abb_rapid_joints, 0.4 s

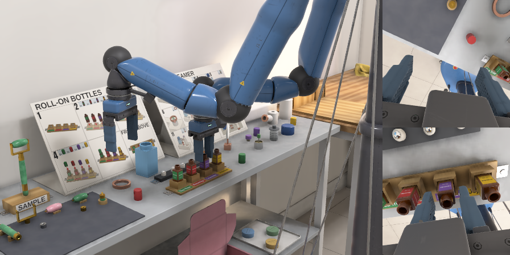R joints -33 8 87 0 -95 48, 419 4 73, 0 0 -100, -27 -96 0, 38. L joints 12 18 97 0 -115 -12, 522 309 207, 0 0 -100, 0 -100 0, 94. Torso joints 818. Base. Camera -252 1427 681, 43 -85 -31, -90 -45 -1
T_ROB_R: MoveAbsJ [-32.8,7.6,87.1,0.2,-94.8,48.5], vmax, fine, tool0;
T_ROB_R: g_MoveTo 37.9;
T_ROB_L: MoveAbsJ [11.9,18.2,96.8,0.0,-115.1,-11.9], vmax, fine, tool0;
T_ROB_L: g_MoveTo 94.0;
Set_torso [818.4];
Set_base [0.0,0.0,0.0];

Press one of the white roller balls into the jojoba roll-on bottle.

T_ROB_R: MoveAbsJ [-28.8,9.4,90.0,0.2,-99.6,24.6], vmax, fine, tool0;
T_ROB_L: MoveAbsJ [11.9,18.3,96.7,0.0,-115.0,-11.9], vmax, fine, tool0;
